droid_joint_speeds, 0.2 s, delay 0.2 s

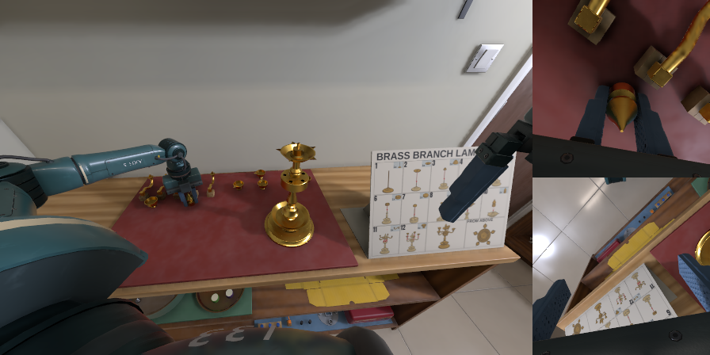R joints 139 43 -100 115 -48 97 -108, 320 -148 343, 0 0 -100, 0 100 0, 110. L joints 59 81 -71 93 -96 80 67, 406 490 28, 0 0 -100, 82 -58 0, 26. Torso joints 347. Base. Head 26 37. Camera 107 38 489, 72 35 -60, 44 -90 0

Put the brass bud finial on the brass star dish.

[0.00, 0.00, 0.00, 0.00, 0.00, 0.00, 0.00, 0.00, 0.15, 0.02, 0.13, 0.11, 0.02, 0.30, 0.23, 1.00, 0.000, 0.000, 0.000, 0.00, 0.00, 0.00]
